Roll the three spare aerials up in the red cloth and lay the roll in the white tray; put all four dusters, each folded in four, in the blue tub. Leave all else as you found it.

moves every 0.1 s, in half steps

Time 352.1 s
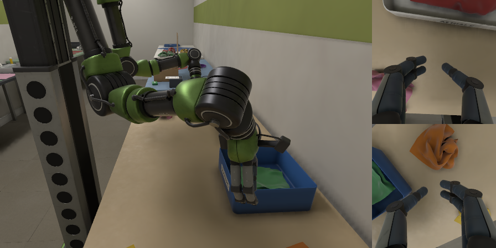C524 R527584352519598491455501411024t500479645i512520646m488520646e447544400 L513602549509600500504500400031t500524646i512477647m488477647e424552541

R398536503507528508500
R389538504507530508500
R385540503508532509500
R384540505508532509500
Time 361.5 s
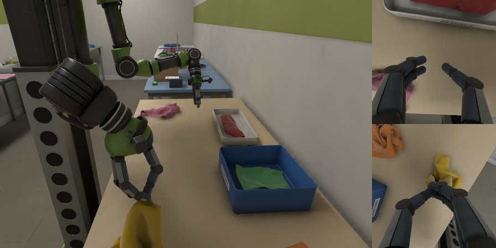C524 R475578346521595476417504444000t500495644i512498644m488504646e420553426 L513602549509600500504500400031t500524646i512477647m488477647e425552541

R540398493485492484500
R540396497485492484500
R540396503485492484500
R540398507486490485500
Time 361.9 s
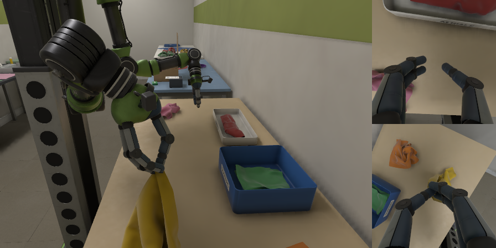C524 R482561345530590469420506440000t500496644i512498644m488504646e421553422 L513602549509600500504500400031t500524646i512477647m488477647e425552541

R540398510488490483500
R540398510488490483500
R543398510488490483500
R540400510488490483500
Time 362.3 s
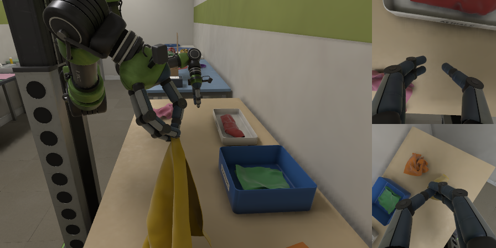C524 R490544346540585465424509435000t500496644i512498644m488504646e424552416 L513602549509600500504500400031t500524646i512477647m488477647e425552541

R538406509488492483500
R534414508488492486500
R528426506491494488500
R522438507493494490500
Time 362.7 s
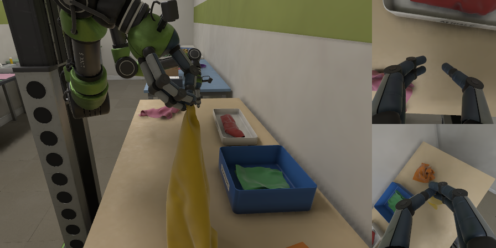C524 R496530347548579462428511432000t500496644i512498644m488504646e428551410 L513602549509600500504500400031t500524646i512477647m488477647e425552541

R516452505493496492500
R512464504495496494500
hold
R502488501
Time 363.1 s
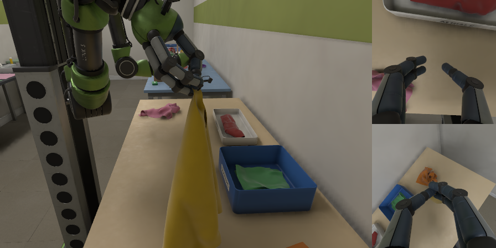C524 R498525348551577461429511430000t500496643i512498644m488505646e430550406 L513602549509600500504500400031t500524646i512477647m488477647e425552541

hold
hold
hold
hold
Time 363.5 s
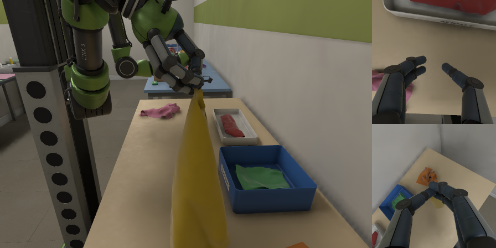C524 R498524348551576461429511430000t500496643i512498644m488505646e431550406 L513602549509600500504500400031t500524646i512477647m488477647e425552541

hold
hold
hold
hold
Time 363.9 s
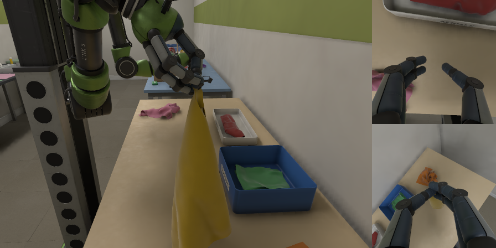C524 R498524348551576461429511430000t500496643i512498644m488505646e431550406 L513602549509600500504500400031t500524646i512477647m488477647e425552541

hold
hold
hold
hold
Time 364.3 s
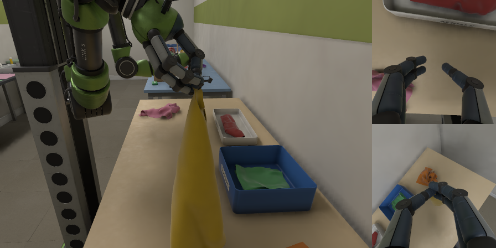C524 R498524348551576461429511430000t500496643i512498644m488505646e431550406 L513602549509600500504500400031t500524646i512477647m488477647e425552541

hold
hold
hold
hold
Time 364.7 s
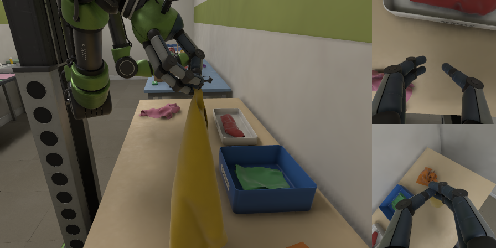C524 R498524348551576461429511430000t500496643i512498644m488505646e431550406 L513602549509600500504500400031t500524646i512477647m488477647e425552541

hold
hold
hold
hold
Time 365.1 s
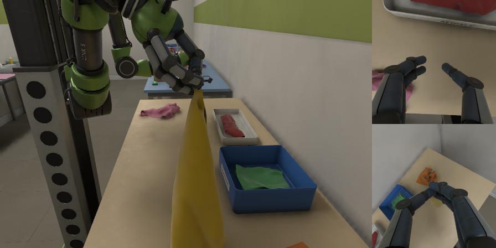C524 R498524348551576461429511430000t500496643i512498644m488505646e431550406 L513602549509600500504500400031t500524646i512477647m488477647e425552541

hold
hold
hold
hold
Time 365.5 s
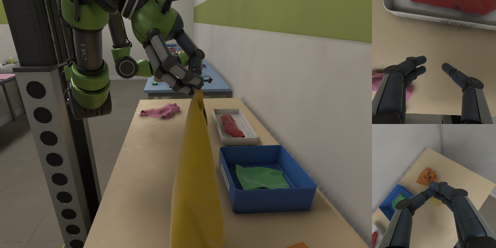C524 R498524348551576461429511430000t500496643i512498644m488505646e431550406 L513602549509600500504500400031t500524646i512477647m488477647e425552541

hold
hold
hold
hold
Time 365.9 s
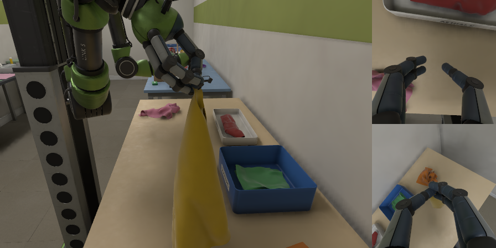C524 R498524348551576461429511430000t500496643i512498644m488505646e431550406 L513602549509600500504500400031t500524646i512477647m488477647e425552541

hold
hold
hold
hold
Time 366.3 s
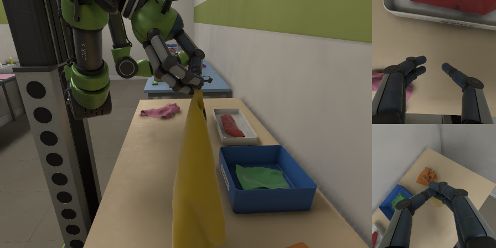C524 R498524348551576461429511430000t500496643i512498644m488505646e431550406 L513602549509600500504500400031t500524646i512477647m488477647e425552541

hold
hold
hold
hold
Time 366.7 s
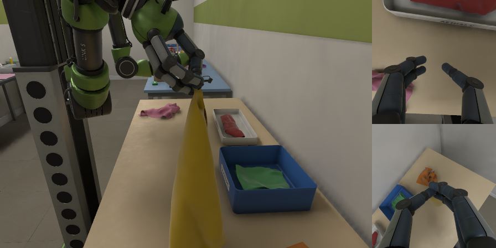C524 R498524348551576461429511430000t500496643i512498644m488505646e431550406 L513602549509600500504500400031t500524646i512477647m488477647e425552541

hold
hold
hold
B496506500
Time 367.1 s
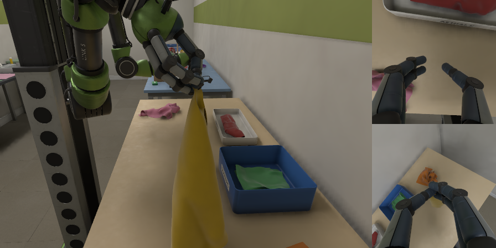C524 R498524348551577461429511430000t500496643i512498644m488505646e431550406 L513602549509600500504500400031t500524646i512477647m488477647e425552541

B489517500
B481530500
B475541500
B471547500
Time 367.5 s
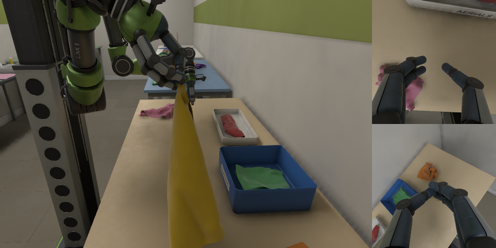C524 R489525361551577461429511430000t500496643i512498644m488505646e423550417 L503602563509600501504500400031t500524646i512477647m488477647e417552552

B470549500
B471547500
B475541500
B481531500
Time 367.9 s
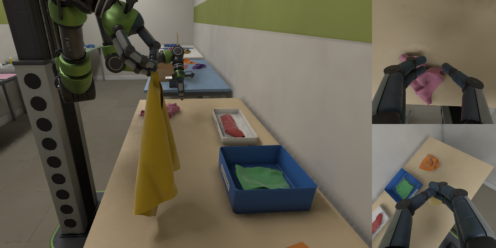C524 R475524382551576460429511430000t500496643i512498644m488505646e410550437 L490602583509600500504500400031t500524646i512477647m488477647e404552572

B489518500
hold
hold
hold
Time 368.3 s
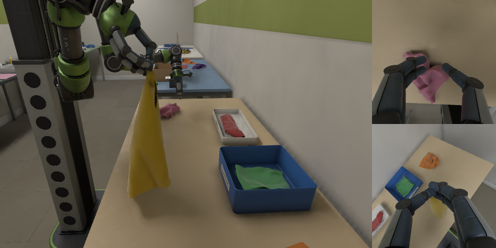C524 R474525383551576461429511430000t500496643i512498644m488505646e407550441 L489602584509600500504500400031t500524646i512477647m488477647e401552576

hold
hold
hold
hold
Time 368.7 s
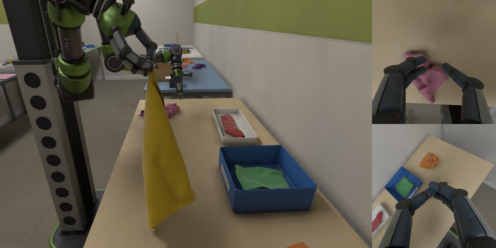C524 R474524383551576461429511430000t500496643i512498644m488505646e407550441 L489602585509600500504500400031t500524646i512477647m488477647e401552576

hold
hold
hold
hold
